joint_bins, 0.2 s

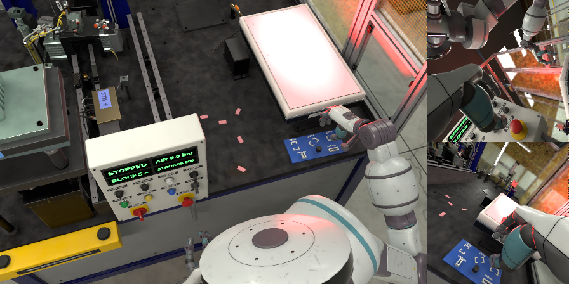R joints -19 27 66 132 55 -76 0, 309 -665 211, 23 -9 -97, 90 -36 24, 40, tips 21 28 153, 33 88 155, 9 88 154. L joints -12 29 -27 128 -24 42 -7, 335 -37 181, 78 -60 14, 48 44 -76, 50, tips 21 -23 153, 30 -93 154, 6 -93 154. Torso joints 539. Base. Camera -23 203 1413, 41 -36 -84, -68 -74 -1

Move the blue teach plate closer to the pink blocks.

128 126 125 126 126 131 126 79 128 129 128 128 126 128 128 126 128 128 128 128 128 128 128 128 108 128 128 128 128 128 128 128 128 128 128 128 128 128
